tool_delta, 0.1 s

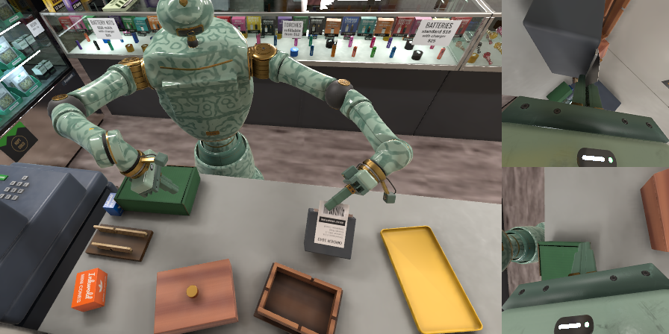R -258 600 417, 41 91 7, 11 3 -99, 0. L 171 618 359, -79 43 -43, -13 -81 -58, 3. Base. Camera 1601, -5 78 63, 100 6 0

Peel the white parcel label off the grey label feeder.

R500498499500500500500 L496497496495500504497 B500500500
